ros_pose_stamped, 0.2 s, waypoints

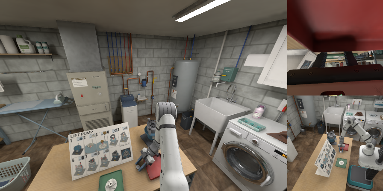R 449 14 17, -13 75 -65, -98 -18 -1, 42. Base. Camera 12 121 780, 87 -29 -39, -32 -95 0
pose: {position: {x: 0.4494, y: 0.0142, z: 0.0174}, orientation: {x: -0.697, y: 0.581, z: 0.320, w: 0.273}}
gripper: {position: 0.0420}
base: {forward: 0.0000, left: 0.0000, turn_left: 0.000}

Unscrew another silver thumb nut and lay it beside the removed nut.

pose: {position: {x: 0.4519, y: 0.0074, z: 0.0339}, orientation: {x: -0.698, y: 0.581, z: 0.318, w: 0.273}}
base: {forward: 0.0000, left: 0.0001, turn_left: -0.001}
